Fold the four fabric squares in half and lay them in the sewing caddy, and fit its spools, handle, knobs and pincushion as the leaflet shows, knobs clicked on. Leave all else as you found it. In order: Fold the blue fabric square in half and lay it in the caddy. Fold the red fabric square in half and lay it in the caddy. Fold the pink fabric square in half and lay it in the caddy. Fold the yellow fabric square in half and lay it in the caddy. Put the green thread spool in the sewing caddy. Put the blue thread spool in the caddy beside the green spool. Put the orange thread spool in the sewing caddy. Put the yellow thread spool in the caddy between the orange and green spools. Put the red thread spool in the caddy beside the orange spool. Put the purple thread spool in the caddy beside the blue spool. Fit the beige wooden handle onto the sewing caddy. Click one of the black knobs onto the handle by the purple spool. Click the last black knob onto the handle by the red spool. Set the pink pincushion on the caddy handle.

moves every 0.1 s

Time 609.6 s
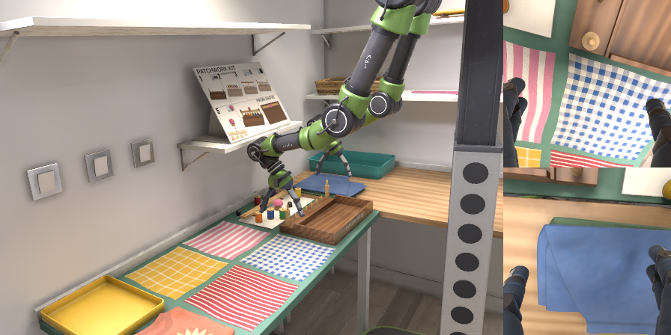C516 R584642693500600500411500545126t500425646i512574647m488574647e624559641 L517642590500600500589500455126t500575645i512426647m488426647e564555547

R501499499t500501500i500499500m500499500 L501499499t500499500i500501500m500501500
Rt500509500i500491500m500491500 L501498499501500501500t500491500i500509500m500509500
R501497498501499501500t500512500i500488500m500488500 L502497498501500502500t500488500i500512500m500512500
R502495496503499503500t500511500i500489500m500489500 L503495497503501504500t500489500i500511500m500511500
R502493495504498505500t500510499i500490499m500490499 L504493495504501506500t500489500i500511500m500511500
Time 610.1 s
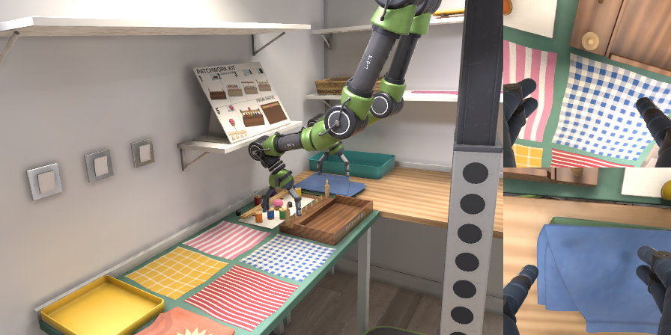C516 R584641693498600501410498544106t500437646i512561647m488561647e625559640 L518641590498600502589503455107t500563646i512438647m488438647e566556545

R503491493505496507500t500511500i500489500m500489500 L505490494506502508500t500489500i500511500m500511500
R504488492506495508500t500511500i500489500m500489500 L507487492507502510500t500489500i500511500m500511500
R505487490507494509500t500512500i500488500m500488500 L507486492508503511500t500489500i500511500m500511500
R504487490508494509500t500511500i500489500m500489500 L508485492508504512500t500489500i500511500m500511500
R503487490508493509500t500511500i500489500m500489500 L507485493508505512500t500489500i500511500m500511500
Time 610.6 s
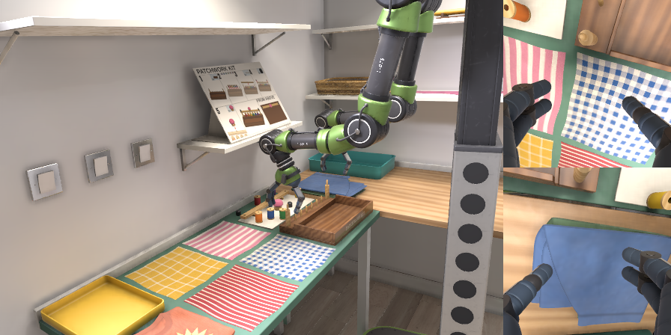C516 R585637690487599510408484537073t500454646i512545647m488545647e634562631 L520636587484598512586520453074t500546646i512455647m488455647e577561536

R503487490508493508500t500511500i500488500m500488500 L507485493507505512500t500489500i500511500m500511500
R503488490508493507500t500501500i500499500m500499500 L507486493506506511500t500497500i500501500m500501500
R503489490507493506500t500512498i500491499m500491499 L507488494505506510500t500489498i500509499m500509499
R502489490507492505500t500504500i500496500m500496500 L507489495504506509500t500496500i500504500m500504500
R502489490506492504500t500505500i500495500m500495500 L506489495503506508500t500495500i500505500m500505500
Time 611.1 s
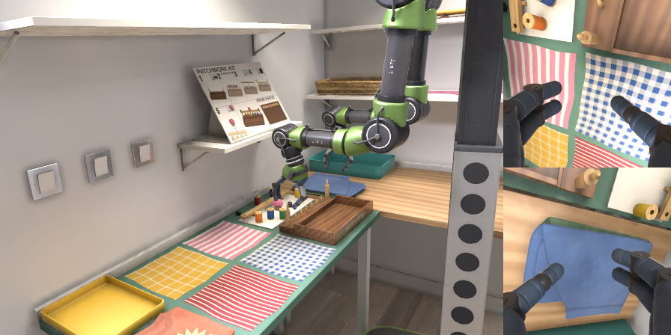C516 R585632687476595518407472525051t500466645i512534647m488534647e642563621 L522631585471593521578536448053t500535645i512465647m488465647e588563527

R501490490505491502500t500512498i500490499m500490499 L505490495501506506500t500490498i500508499m500508499
R501491491504491500500t500501500i500499500m500499500 L505491496500507504500t500477493i500517496m500517496
R500491491503491499500t500498500 L504492497499507503500t500501500i500501500m500501500
R500491490503491499500 L505492497498508502500t500509502i500495501m500495501
R500491490503490499500 L505492497497508502500
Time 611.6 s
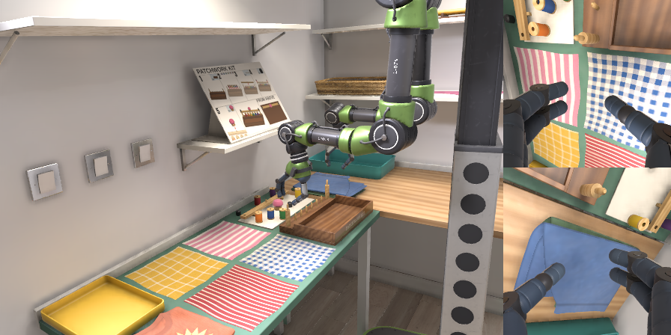C516 R585629683474594520405471511048t500466645i512532647m488532647e647563617 L524628584469592524570539441044t500531645i512470646m488470646e592563523

R500491490503490499500 L505492497497509503500
R500491489503489498500 L505493497497509503500
R500491489503489498500 L505493497497510503500
R499492489504488498500 L505493497496511503500
R499492489504488498500 L505493497496512503500
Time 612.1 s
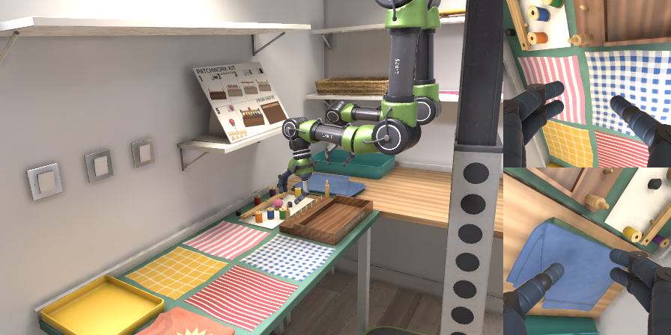C516 R585626679473594520404473497049t500466645i512532647m488532647e651563615 L525625583468592524561539431050t500534645i512467646m488467646e594563522

R499492489504488498500 L505493498496512504500
R498492489504487498500 L504493498496512504500
R498492488504487497500 L505493498496513504500
R498492488504486497500 L505493498495514504500
R498492488504486497500 L505494498495514504500
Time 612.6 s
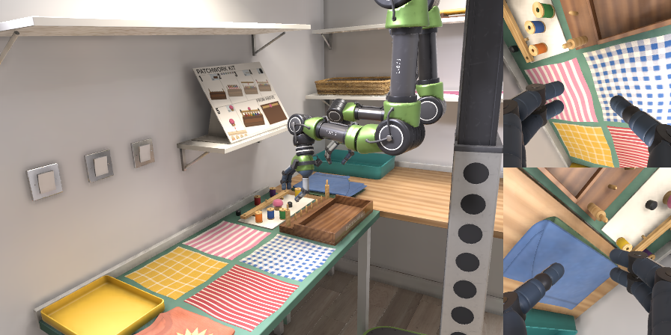C516 R584623675473594520405478478049t500466645i512533647m488533647e655562613 L527622583468591524545538419050t500534645i512467646m488467646e595563520

R498493488504486497500 L505494499495515504500
R498493487504485497500 L505494499495515504500
R497493487504485497500 L504494499494516504500
R497493487505484497500 L504495499494516505500
R497493487505484497500 L505495500494517505500
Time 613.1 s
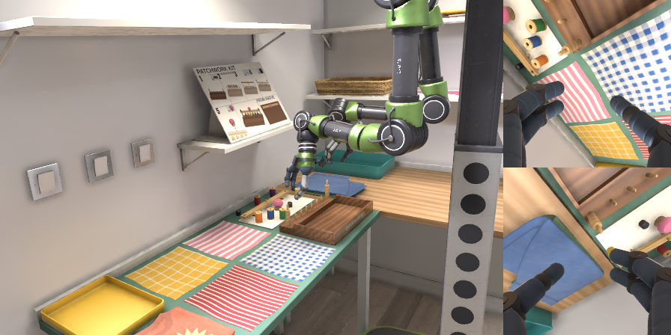C516 R582620670473594520411484457049t500466645i512533647m488533647e659562613 L528620582468592524524533409050t500534645i512467646m488467646e597563518

R497494487505484497500 L505496500494518505500
R496494487505483497500 L505496500494518505500
R496494486505483497500 L505496500493519505500
R496494486505482497500 L505496500493519505500
R496495486505482496500 L504496501493520506500
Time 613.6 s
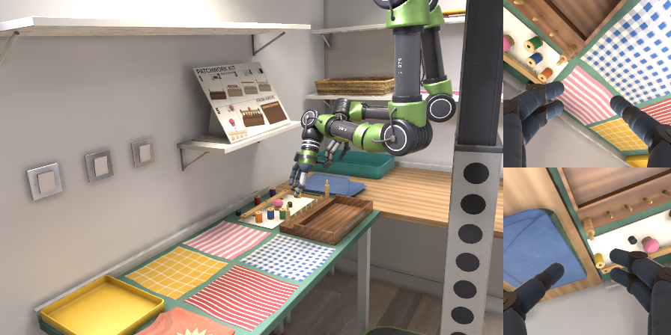C516 R580617664473594520425492435049t500466645i512533647m488533647e663561613 L530619583468592524495524403050t500534645i512467646m488467646e598563516

R495495486505482496500 L504497501493520506500
R495495486506481496500 L504497501493521506500
R495495486506481496500 L504498501493521506500
R495496487505482497500 L504498502493520505500
R495497488505484497500 L504499502493518505500
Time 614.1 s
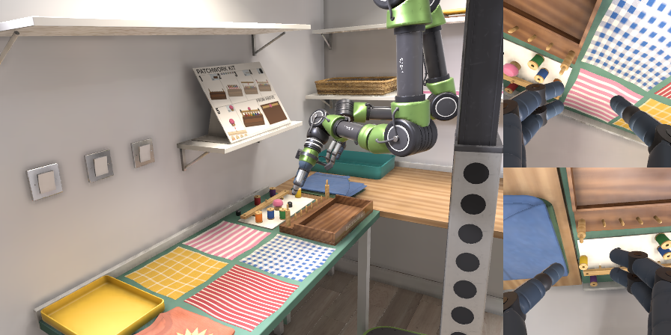C516 R578616660473594521442501419049t500466645i512533647m488533647e667560615 L531618583468591525469514406050t500534645i512467646m488467646e600563513

R496498490504486498500 L503499502495515504500
R497498492503490498500 L502500501496511503500
R499498495502493499500 L501499500498507502500
R500499497
hold
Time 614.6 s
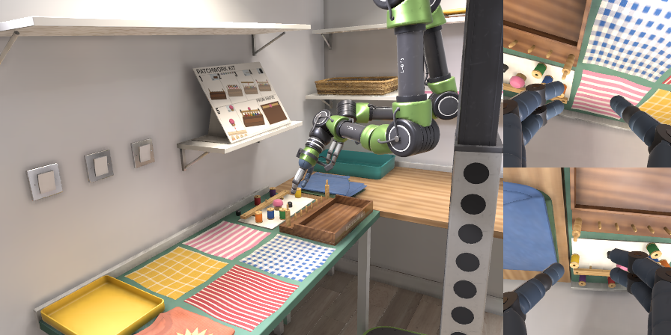C516 R577615657472594521454506411049t500466645i512533647m488533647e669560616 L532618584468591524454508411050t500534645i512467646m488467646e600562511

L501500500
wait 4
R501499499 L501499499
hold
hold
hold
R500499498500498499500 L501499499499502500500
R499500496500496498500 L502499500498504500500
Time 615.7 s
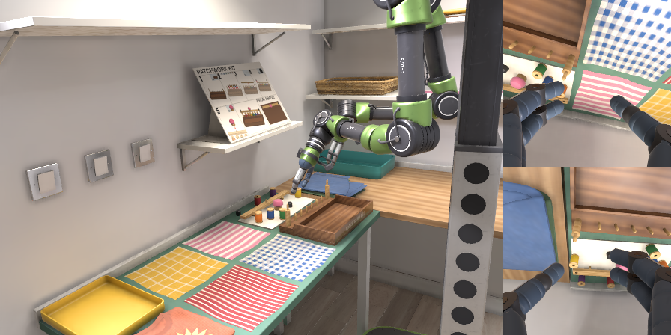C516 R577615656473594520455506411049t500466645i512533647m488533647e669560616 L532618584468592524453507412050t500534645i512467646m488467646e600562511

R498500494501493497500 L502499500496507501500
R497500492502490496500 L503500500495510501500
R495500490502487495500 L503500500493513501500
R494500487502484494500 L504500500492516500500
R493501486502482493500 L504499500492518500500
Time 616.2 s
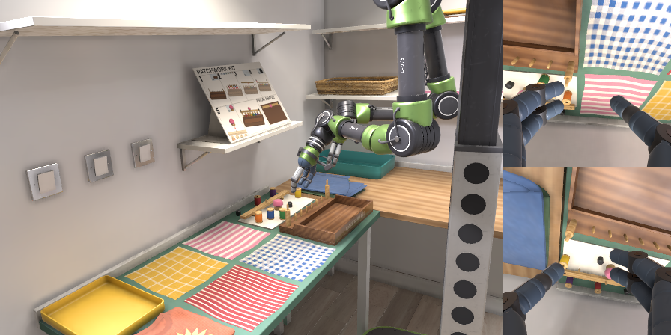C516 R575615653476595518471511405049t500466645i512533647m488533647e669560618 L533618584471593522439500421050t500534645i512467646m488467646e600562510

R493501485502481493500 L505499500492519500500
R493501485502481493500 L505499501492519500500
R493500485502481494500 L504499501492519500500
R493500485501480494500 L504499500492519500500
R493501486501480494500 L504500500492519499500
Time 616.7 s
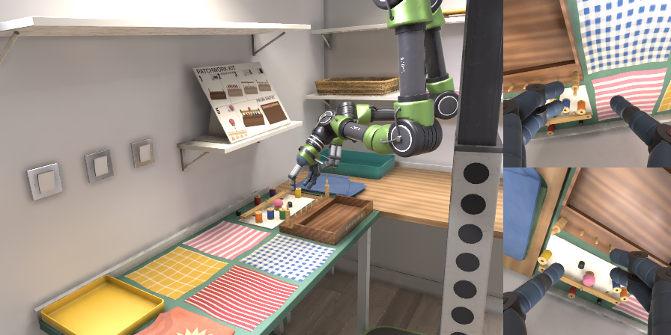C516 R572616647480597515496515401049t500466645i512533647m488533647e669560620 L535618584476595518422492438050t500534645i512467646m488467646e601562509

R493501486501480494500 L505500500492519499500
R493501485501481494500 L504500501493519499500
R493500485501481494500 L504499501493519499500
R493500485500481494500 L504499501493519499500
R493500485500480494500 L504499501494519499500
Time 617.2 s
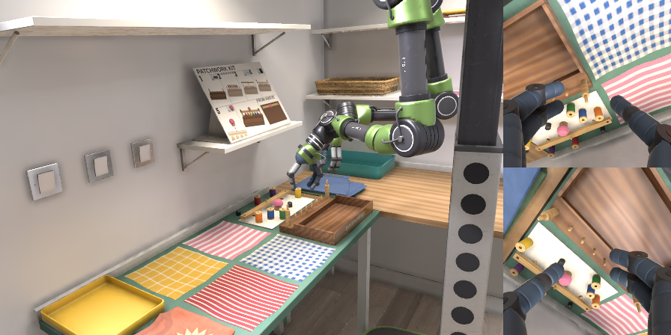C516 R569616641486598511527515405049t500466645i512533647m488533647e668560621 L536618585483598513407488464050t500534645i512467646m488467646e601562507

R493501485500480495500 L505500500494519498500
R493501485500480495500 L505500500494520498500
R493501486500480495500 L505499500494520498500
R493500486499480495500 L504499501495520498500
R493500485499480495500 L504499501495520498500
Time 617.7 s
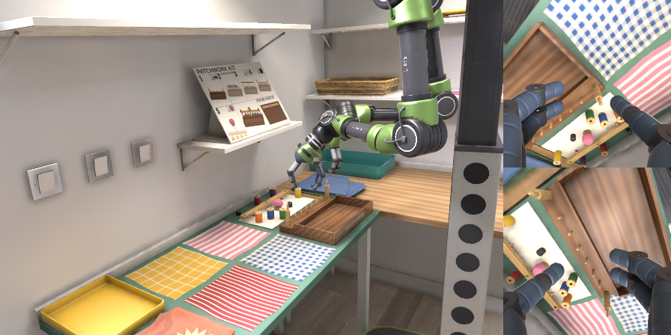C516 R566617636490599508551512415049t500466645i512533647m488533647e666560622 L538618585488599509401489490050t500534645i512467646m488467646e602562506

R493500485499480496500 L504500501495520498500
R493501485499480496500 L504500501495520497500
R493501486498480496500 L504499501496519497500
R493501486498480496500 L504499500496519497500
R493500486498480496500 L504499500496520497500
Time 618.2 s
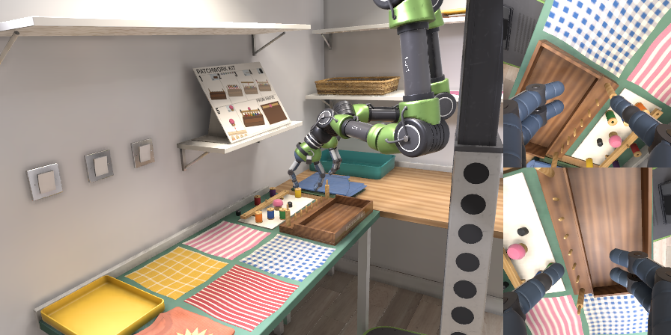C516 R563617629496600504575506434049t500466645i512533647m488533647e665561622 L540618585494600504402494520050t500534645i512467646m488467646e604561505

R493500485498481496500 L504500500496520497500
R494500486498482497500 L504500501497518497500
R495501488498484497500 L504500501497515497500
R497501491498488498500 L503499501498512498500
R497500494499492499500 L502499500499509498500
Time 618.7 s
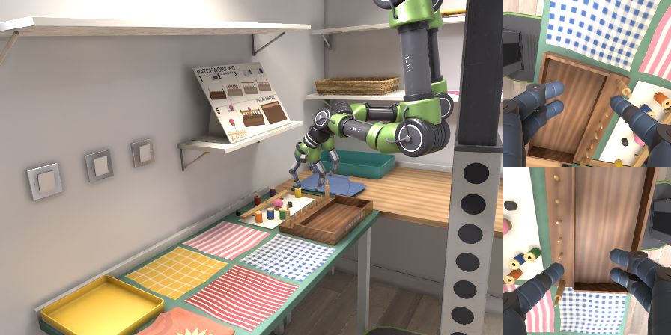C516 R561618625499600501587501451049t500466645i512533647m488533647e662561622 L541618586499600501409498541050t500534645i512467646m488467646e604561505

R499499497499495499500
R500499498
hold
hold
hold
B500503499
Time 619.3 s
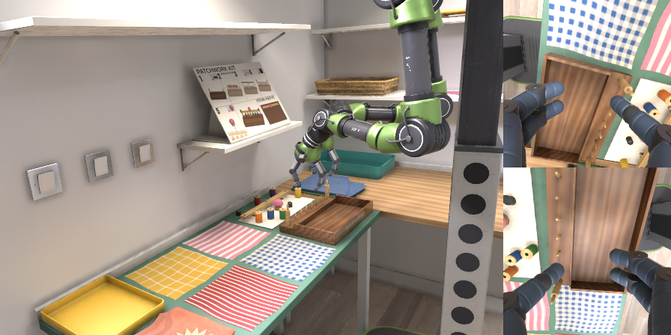C516 R560618624500600500589500455049t500466645i512533647m488533647e662561621 L541618586500600501411500545050t500534645i512467646m488467646e605561506

B501510496
B502521493
L500500497500500500500 B502532489
B503542485
B504549482
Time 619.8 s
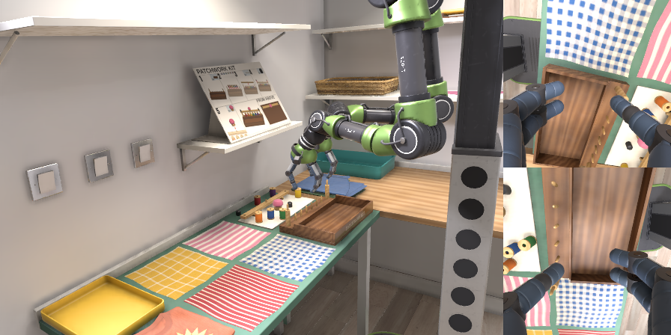C516 R556618616500600500588500452049t500466645i512533647m488533647e657561610 L536618578500600500412500548050t500534645i512467646m488467646e596561495

B504555481
B504560479
B505562478
B506561478
B505559479
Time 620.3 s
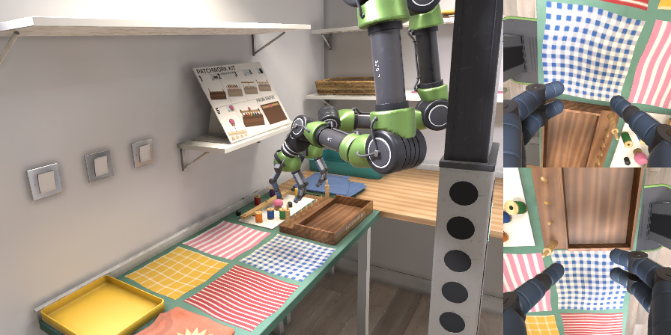C516 R543618594500600500584500446049t500466645i512533647m488533647e644561580 L520618558500600501416500555050t500534645i512467646m488467646e574561472

B504555480
B504550483
B503542486
B502533488
B502522491
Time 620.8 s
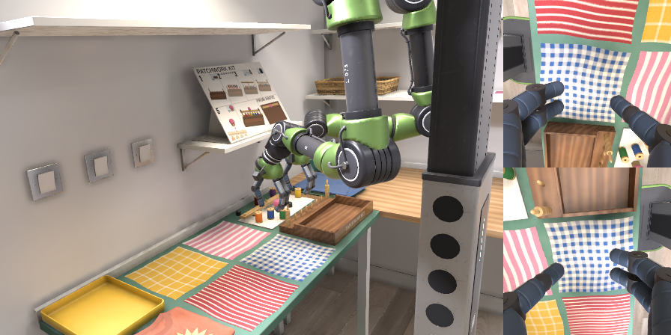C516 R532618578501600500581500441049t500466645i512533647m488533647e631561558 L507618544500600501420500559050t500534645i512467646m488467646e555561454

B501511496
hold
hold
hold
hold
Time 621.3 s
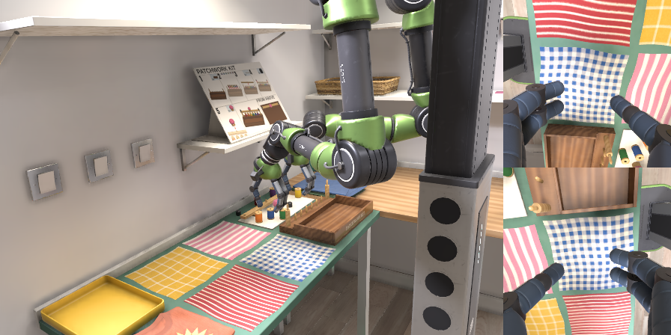C516 R531618577500600500580500440049t500466645i512533647m488533647e630561556 L505618543500600500420500560050t500534645i512467646m488467646e553561453

hold
hold
R500502499 L500502499
R501507500e500508500 L501507500e500508500
R502516500e500517500 L501515500e500517500
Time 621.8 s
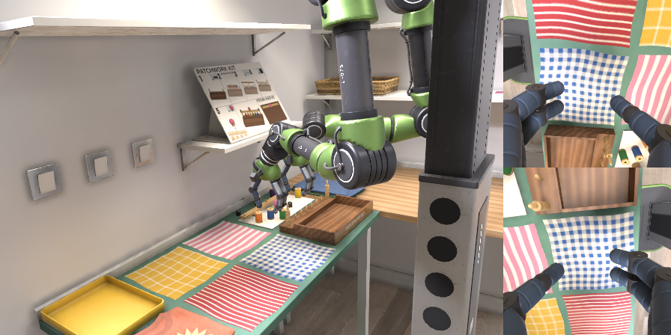C516 R530618576500600500580500440049t500466645i512533647m488533647e630562556 L505618542500600501420500560050t500534645i512467646m488467646e553562452

R502525500e500525500 L501524500e500525500
R501532500e500528500 L501532500e500528500
R500533499e500528500 L501533499e500528500
R500530499e500528500 L500531499e500528500
R500528499e500528500 L500529499e500528500
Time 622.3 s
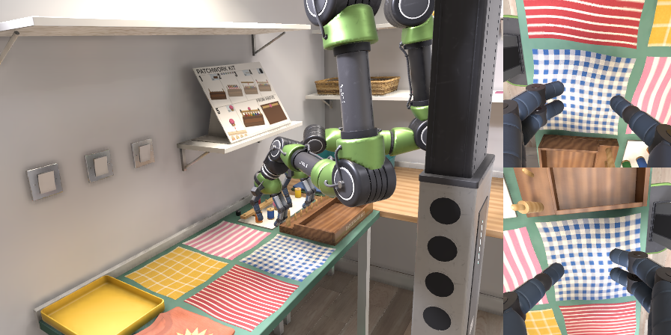C516 R530629577500600500580500440049t500466645i512533647m488533647e630572556 L505629543500600500420500560050t500534645i512467646m488467646e553572452

R501527500e500528500 L501528499e500528500
R501527500e500528500 L501527500e500528500
R501527500e500528500 L501527500e500528500
R500526499e500528500 L501526500e500528500
R500522499e500528500 L501521499e500528500
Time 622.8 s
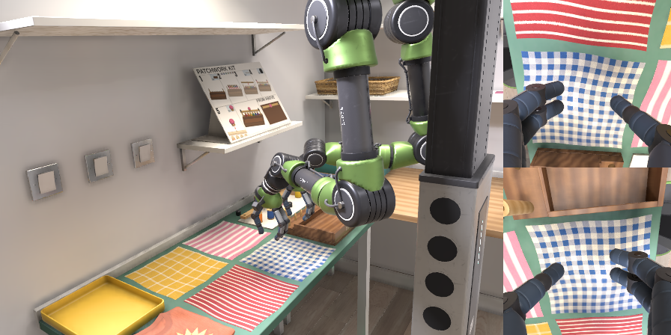C516 R530642577500600500580500440049t500466645i512533647m488533647e630584556 L505642543500600500420500560050t500534645i512467646m488467646e553584452

R500514499e500521500 L501514499e500521500
hold
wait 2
L500500500
hold
hold
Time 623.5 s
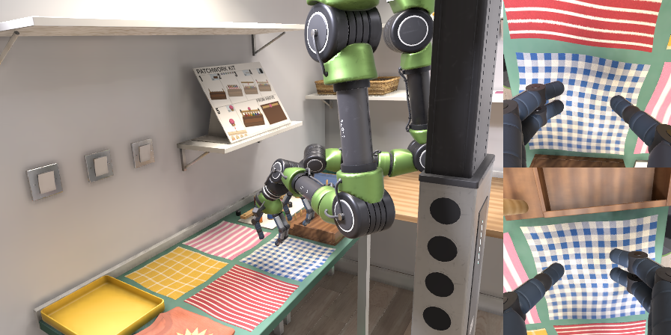C516 R530645577500600500580500440049t500466645i512533647m488533647e630589556 L505645543500600500420500560050t500534645i512467646m488467646e553589452

R501503500 L501503499
R501506499 L501506499
R502511499 L502511499
R502517498 L502516499
R503522498 L502522498
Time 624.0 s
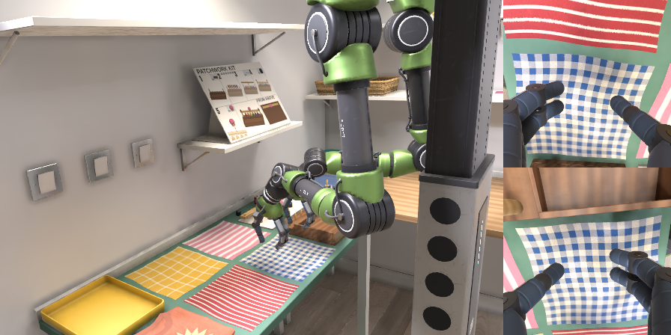C516 R531649576500600500580500440049t500466645i512533647m488533647e630589556 L505649542500600500420500560050t500534645i512467646m488467646e553589452

R503527498 L502527498499500499500
R503529498 L503530497
R503530498499500499500 L503530498
R502528498 L503528498
R502524498 L502524498
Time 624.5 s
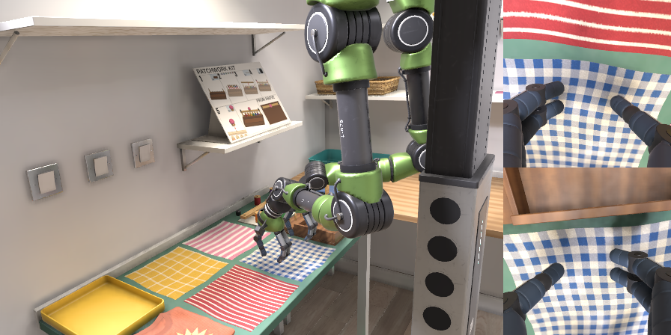C516 R531661576501600499580498440049t500466645i512533647m488533647e629589556 L506661542501600499420501560050t500534645i512467646m488467646e552589453

R502519499 L502518498
R502513499 L501513498
R502507499 L501507499
hold
R501501499
